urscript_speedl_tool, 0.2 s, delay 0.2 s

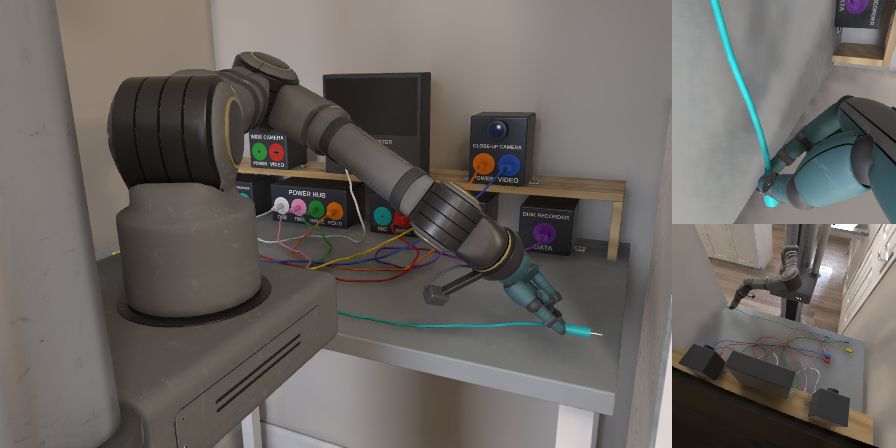R 267 322 643, 59 73 -33, 44 5 89, 0, tips 13 32 105, 14 48 106, 5 37 58. Base. Camera 363, -1 28 96, 100 3 0

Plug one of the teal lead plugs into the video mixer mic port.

speedl(in_tool([-0.010, 0.135, -0.166, -0.10, 0.02, -0.67]), a=5)
rq_move(253)
set_thumb([0.000, 0.000, 0.000])
set_index([0.000, 0.000, 0.000])
set_middle([0.000, 0.000, 0.000])
set_base([0.000, 0.000, 0.00])
